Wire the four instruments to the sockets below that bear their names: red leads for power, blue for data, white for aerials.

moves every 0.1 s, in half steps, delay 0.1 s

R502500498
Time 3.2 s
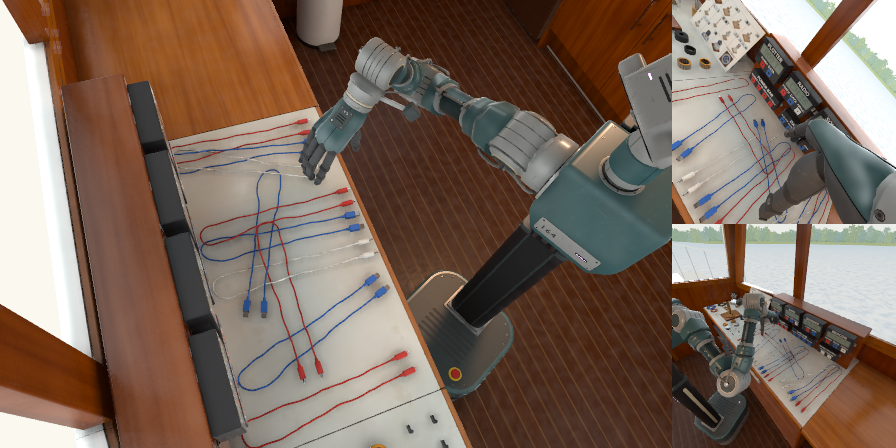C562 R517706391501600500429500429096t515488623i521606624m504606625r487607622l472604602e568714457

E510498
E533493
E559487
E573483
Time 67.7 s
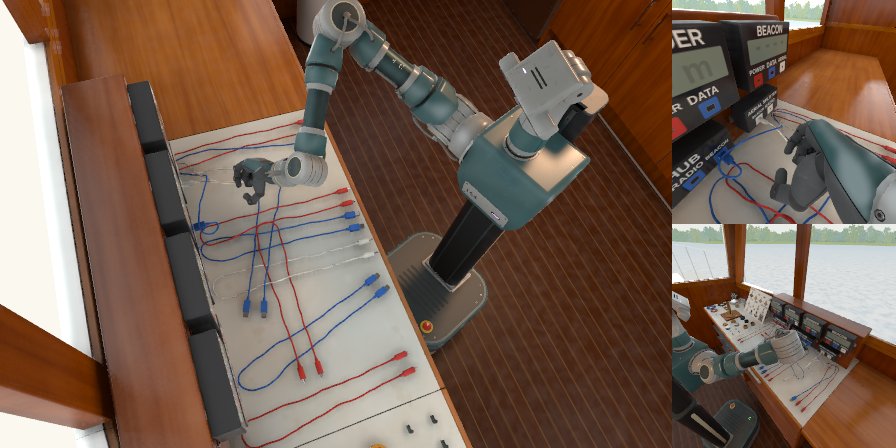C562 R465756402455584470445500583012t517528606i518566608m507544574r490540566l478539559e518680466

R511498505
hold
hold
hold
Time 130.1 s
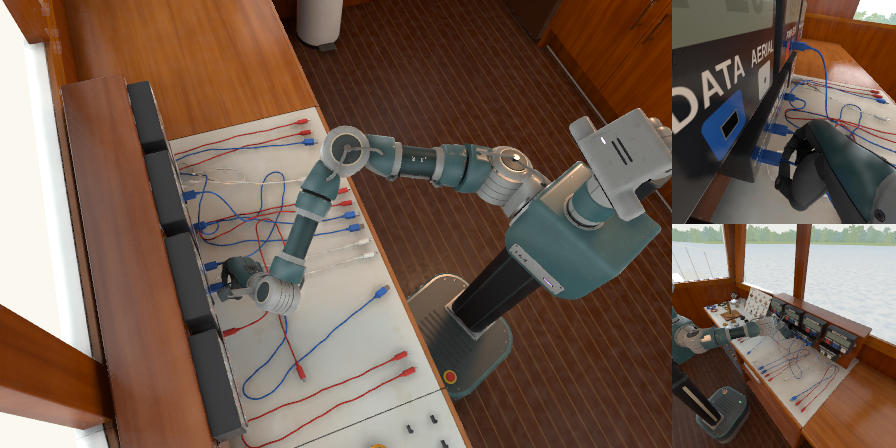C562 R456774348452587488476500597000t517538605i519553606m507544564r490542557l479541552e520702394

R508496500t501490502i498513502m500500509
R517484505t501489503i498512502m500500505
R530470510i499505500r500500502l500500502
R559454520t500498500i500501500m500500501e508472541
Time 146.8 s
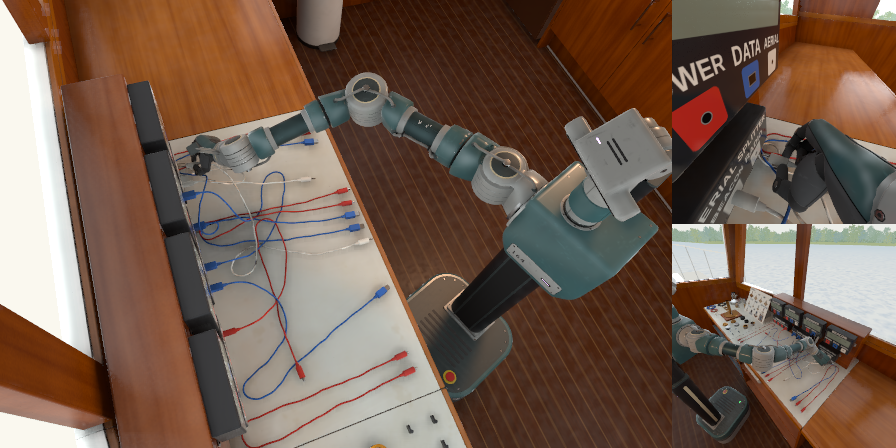C562 R428774431450585484470500595002t518534606i518557608m507545563r490543556l478542551e537712439

R503490497499498502500
R499490496
R497494495
R493498494
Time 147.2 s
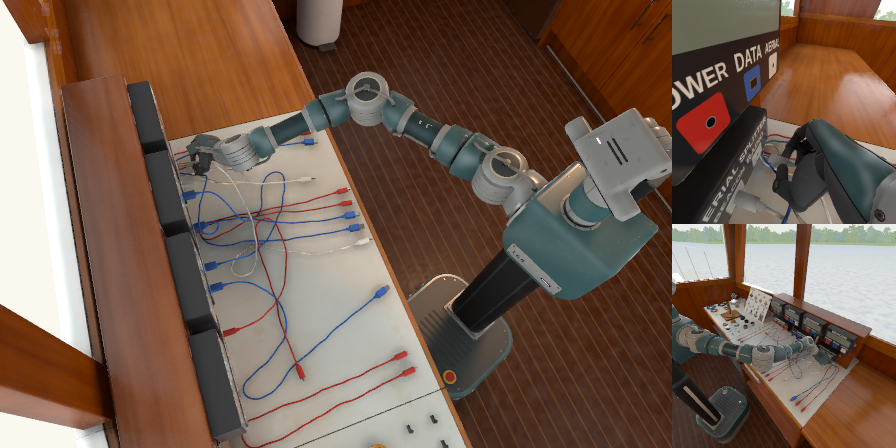C562 R427773431450585483469500595002t518534606i518557608m507545563r490543556l478542551e537711439

R493498496
R497498497
R499498498
hold
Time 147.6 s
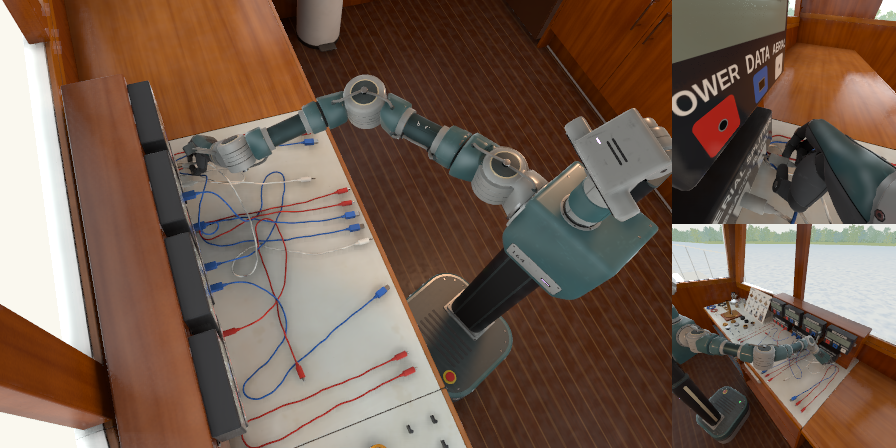C562 R426773430450585483469500595002t518534606i518557608m507545563r490543556l478542551e535712438

hold
hold
R508496500
R514496503
R517496504
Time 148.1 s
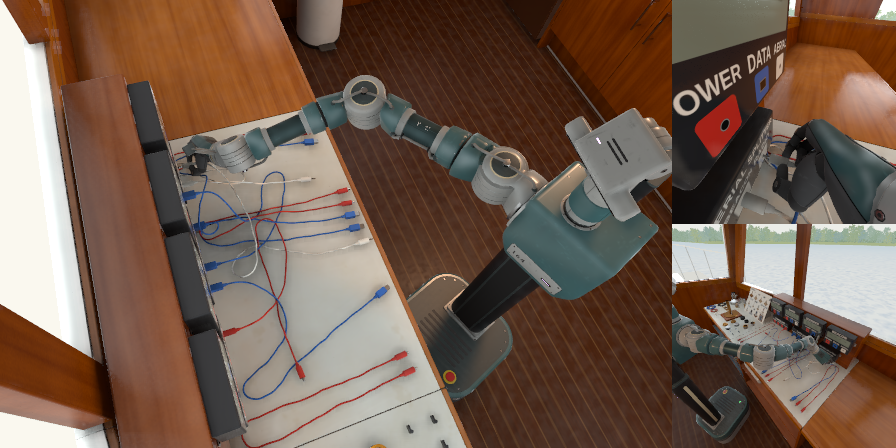C562 R426773430450585483469500595002t518534606i518557608m507545563r490543556l478542551e535712438

R515498504
R512498503
R508498502
hold
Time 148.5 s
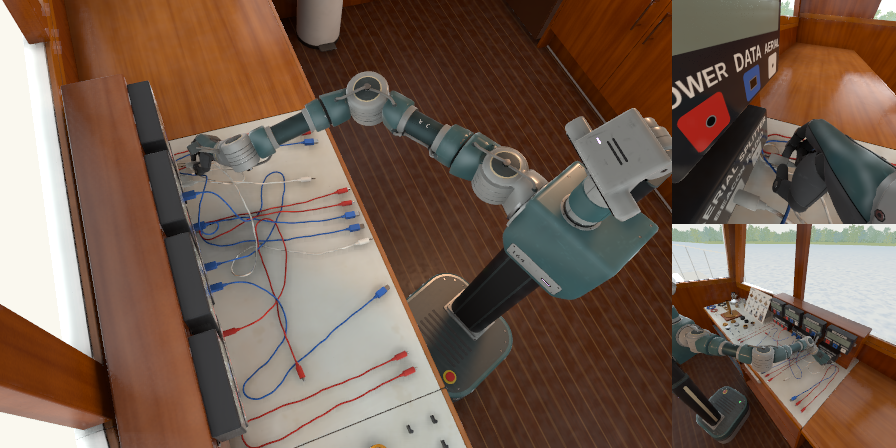C562 R428773431450585483469500595002t518534606i518557608m507545563r490543556l478542551e537711440

hold
hold
R500500500500498500500
R496502499500494500500
R495502497
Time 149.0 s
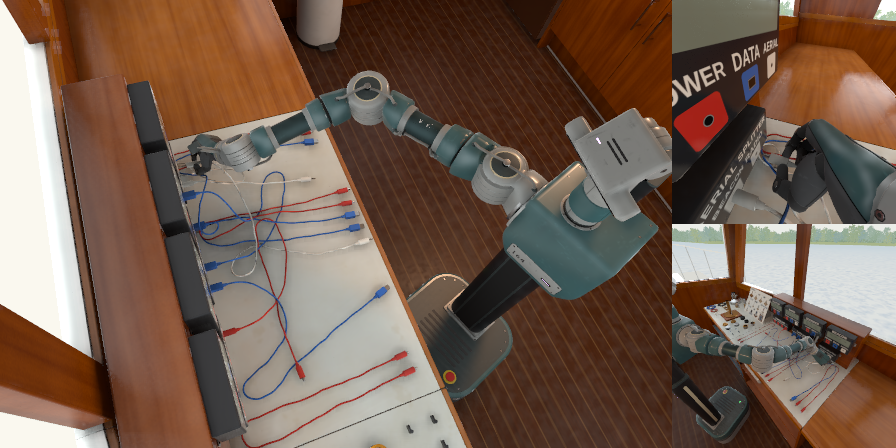C562 R428773431450585483468500595002t518534606i518557608m507545563r490543556l478542551e537711440

R495498497
R495496497
R495496497
R495498497e493496488
